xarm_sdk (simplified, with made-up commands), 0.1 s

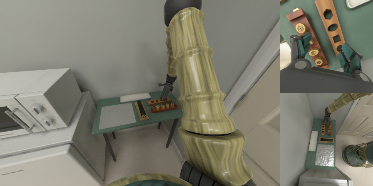R 621 -608 825, 13 9 -99, 56 -83 0, 88. Head -31 35. Camera 126 -46 1376, 70 -42 -58, -51 -86 0
arm.set_servo_cartesian([621.0, -608.2, 825.1, -179.9, -8.9, 34.3])
arm.set_gripper_position(671)
head.move(-30.8, 35.3)

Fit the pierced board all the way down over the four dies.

arm.set_servo_cartesian([637.4, -607.9, 822.0, -180.2, -6.4, 46.9])
head.move(-30.7, 35.2)
